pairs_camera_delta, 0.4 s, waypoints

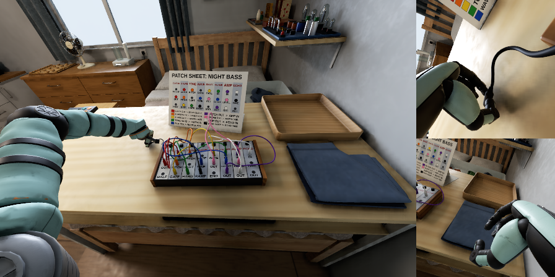R 457 85 241, -42 60 68, 23 -66 72, 12, tips 15 22 91, 14 57 92, 5 36 62. L -302 27 792, -22 73 65, -1 66 -75, 2, tips 15 -27 91, 16 -47 92, 5 -37 58. Base. Head 24 32. Camera 1328, -7 -75 -66

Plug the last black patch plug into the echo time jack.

R: position x=+0 y=+0 z=+0 grip=+1 thumb thumb_x=+0 thumb_y=-1 thumb_z=+0 index index_x=+0 index_y=+1 index_z=+0 middle middle_x=+0 middle_y=+0 middle_z=-1 | L: position x=-1 y=-21 z=-19 grip=-2 thumb thumb_x=+3 thumb_y=-20 thumb_z=-12 index index_x=+4 index_y=+18 index_z=-13 middle middle_x=+0 middle_y=+0 middle_z=-3 | base forward=+0 left=+0 turn_left=+0.0
